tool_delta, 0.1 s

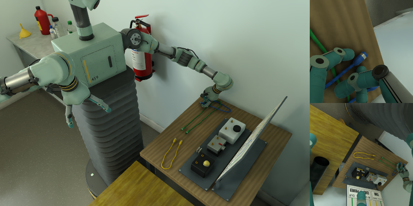R -279 613 628, 8 96 26, 61 -25 75, 142, tips 0 -82 147, 71 41 147, -71 41 147. L 261 1070 1122, -42 87 25, -75 -49 45, 32, tips 0 -29 102, 19 -11 147, -18 -10 147. Base. Camera 1890, -3 69 72, 100 4 0

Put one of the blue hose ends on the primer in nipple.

R500500500500500500500 L500499502500500500499t500500500i500500500m500500500 B500500500
